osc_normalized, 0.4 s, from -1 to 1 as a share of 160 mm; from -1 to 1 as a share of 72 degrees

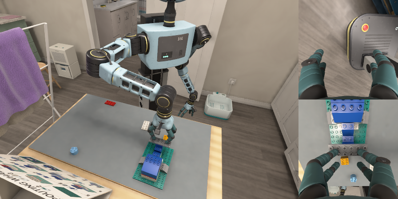R 489 -259 923, 1 0 -100, -71 -70 0, 43, tips 19 -31 131, 19 29 131, -19 30 131, -19 -30 131. L 59 268 468, 0 -18 -98, 0 -98 18, 112, tips 19 66 131, 19 -66 131, -19 -66 131, -19 66 131. Base. Camera 876 -520 1499, -70 35 -62, 43 90 3

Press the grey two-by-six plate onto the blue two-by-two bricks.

[0.002, -0.002, 0.070, 0.000, 0.000, 0.000, 0.04, 0.000, -0.006, -0.003, 0.000, 0.015, -0.002, 0.000, 0.000, 0.000, 0.000, 0.000, 0.000, 0.000, 0.000, 0.000, 0.000, 0.000, 0.000, -1.00, 0.000, 0.000, 0.000, 0.000, 0.000, 0.000, 0.000, 0.000, 0.000, 0.000, 0.000, 0.000, 0.000, 0.000, 0.000]
